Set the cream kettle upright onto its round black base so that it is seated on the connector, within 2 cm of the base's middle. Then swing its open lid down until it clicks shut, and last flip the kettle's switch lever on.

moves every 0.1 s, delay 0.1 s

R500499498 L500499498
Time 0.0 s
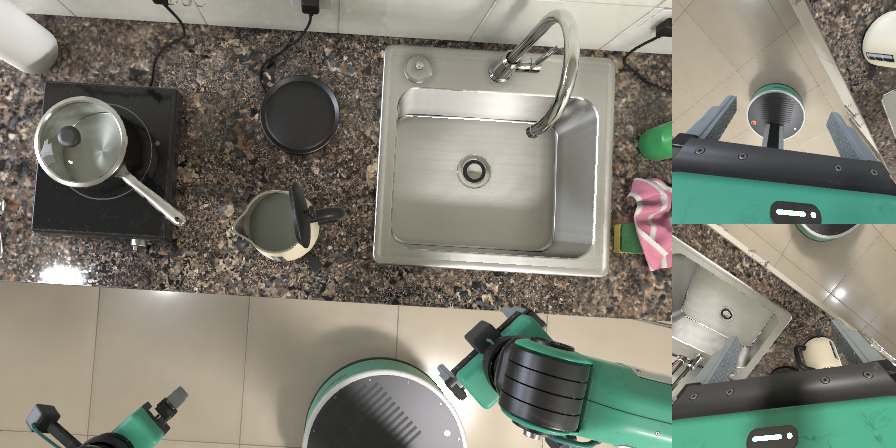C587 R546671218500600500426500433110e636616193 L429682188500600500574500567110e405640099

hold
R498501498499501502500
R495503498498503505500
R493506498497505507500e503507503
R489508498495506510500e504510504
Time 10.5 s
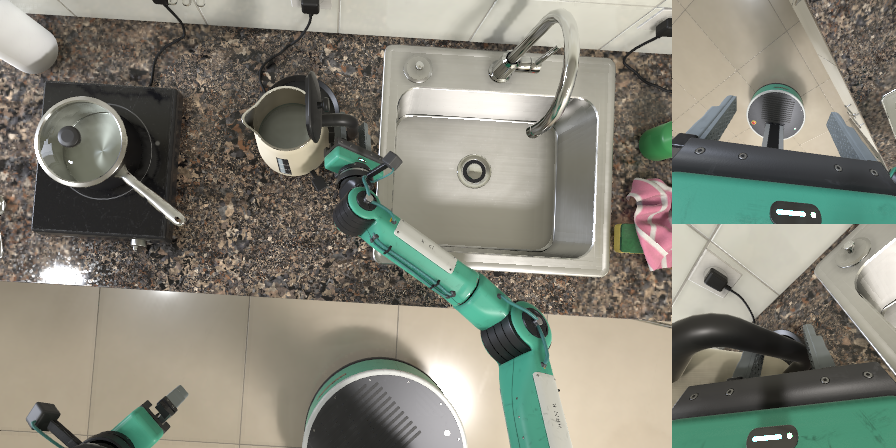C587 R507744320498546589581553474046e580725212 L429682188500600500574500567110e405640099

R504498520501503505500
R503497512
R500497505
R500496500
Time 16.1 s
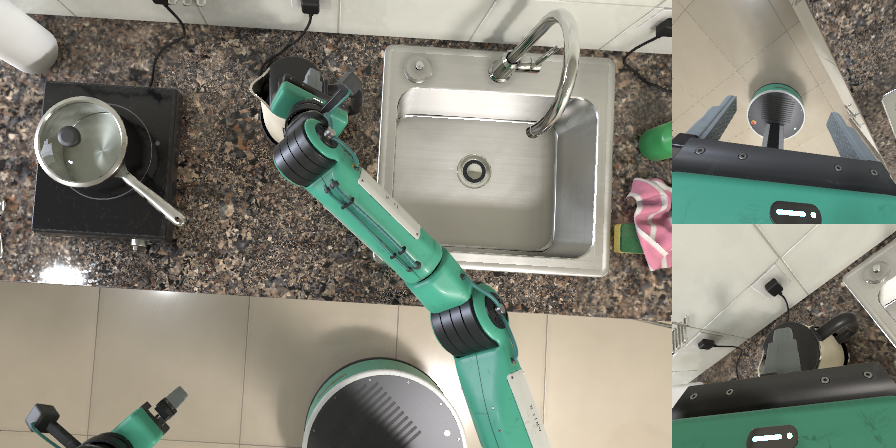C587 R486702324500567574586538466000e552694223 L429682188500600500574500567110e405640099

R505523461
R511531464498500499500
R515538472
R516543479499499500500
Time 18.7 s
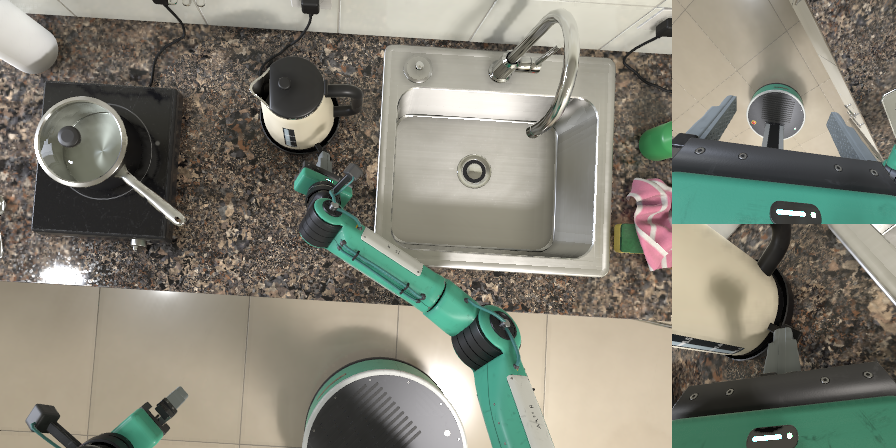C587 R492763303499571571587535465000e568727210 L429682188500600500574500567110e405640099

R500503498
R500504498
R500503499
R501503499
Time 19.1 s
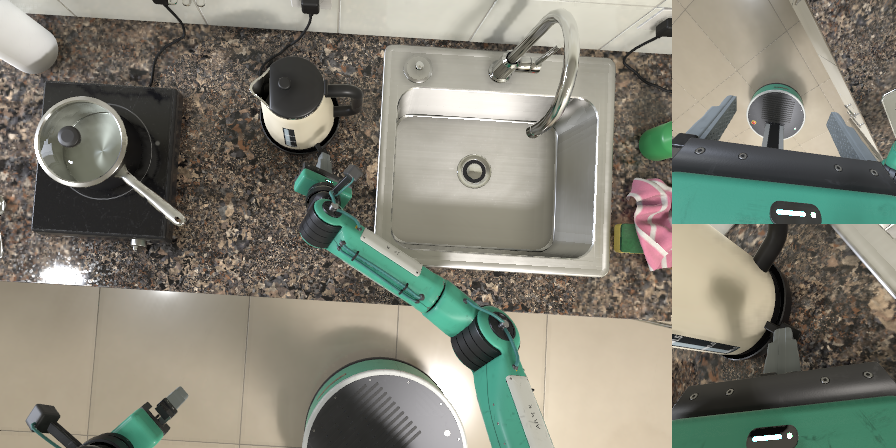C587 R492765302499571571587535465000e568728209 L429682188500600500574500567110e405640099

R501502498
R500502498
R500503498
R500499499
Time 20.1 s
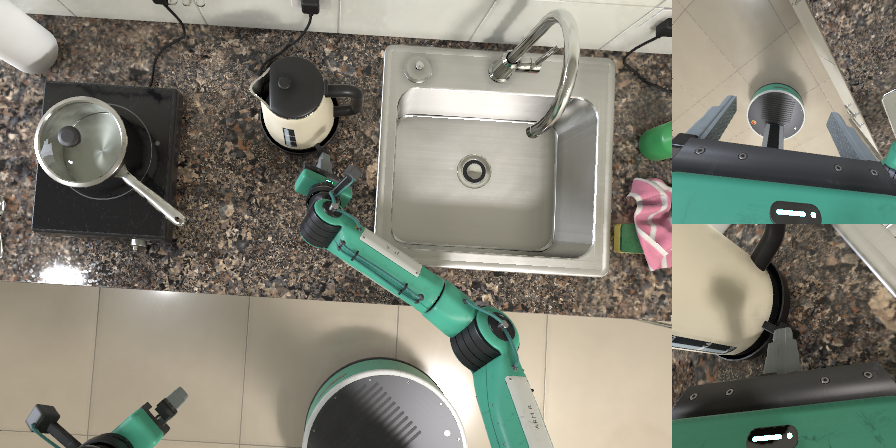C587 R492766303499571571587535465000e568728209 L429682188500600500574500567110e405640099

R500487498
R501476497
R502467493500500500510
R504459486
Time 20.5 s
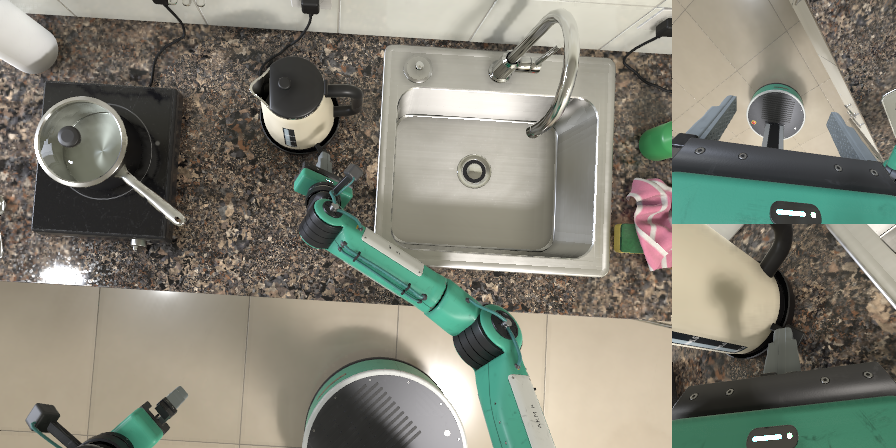C587 R492759302499571571587535465000e569727210 L429682188500600500574500567110e405640099

R506455480500500500540
R508453475500500500540
R508455474500501500540
R508459475500501500540
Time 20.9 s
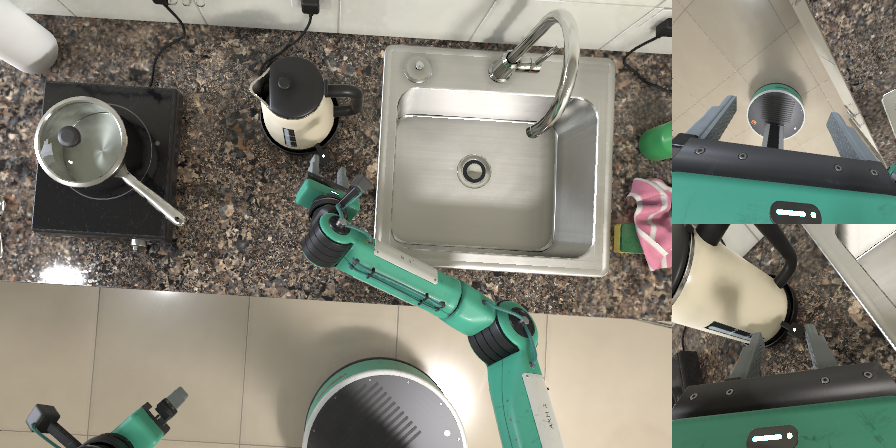C587 R494742294499571571587536466050e575724212 L429682188500600500574500567110e405640099

R506467479500500500539
R503481488
R501493496
hold
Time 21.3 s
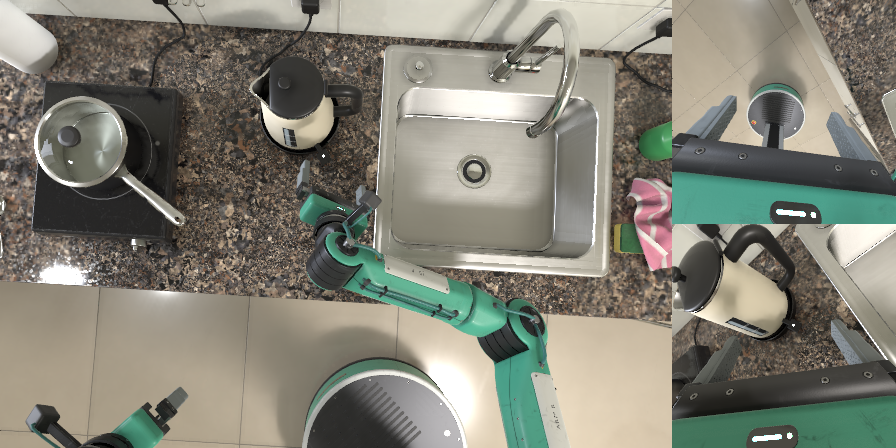C587 R497729286499571571587536466109e578722214 L429682188500600500574500567110e405640099

hold
hold
hold
hold
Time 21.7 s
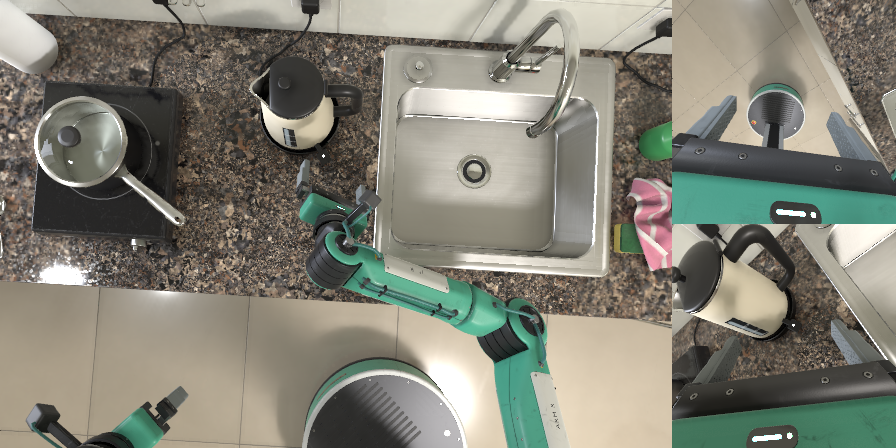C587 R497729286499571571587536466109e578722214 L429682188500600500574500567110e405640099

hold
hold
hold
hold
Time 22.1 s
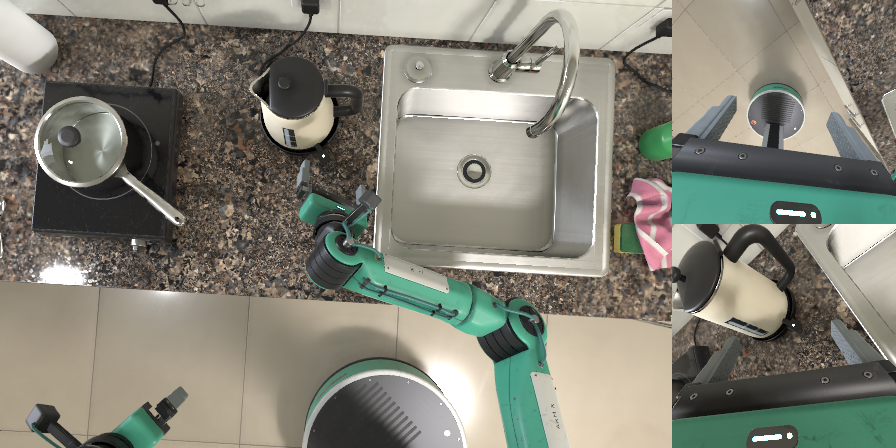C587 R497729286499571571587536466109e578722214 L429682188500600500574500567110e405640099

done
